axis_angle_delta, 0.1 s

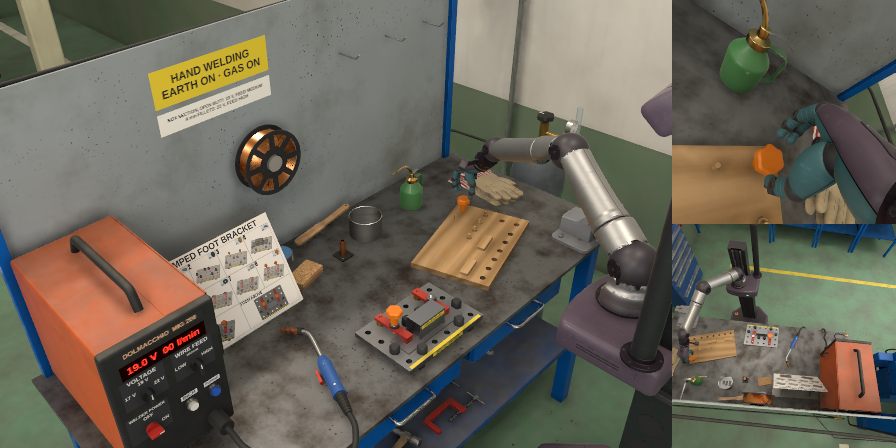R 763 -267 90, 0 1 -100, 98 -22 0, 49, tips 15 15 124, 24 79 125, 6 79 125, -10 40 66, -21 39 59. Base. Camera -437 1335 1332, 63 -54 -57, -67 -74 -5

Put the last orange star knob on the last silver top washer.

position: 0.0 0.0 -2.1; rotation: 0.44 0.86 0.25 0.1; gripper: 4.8; thumb: 0.0 0.0 0.0; index: 0.0 0.0 -0.1; middle: 0.0 0.0 0.0; ring: 0.0 0.0 0.0; little: 0.1 0.0 -0.1
base: 0.0 0.0 0.0
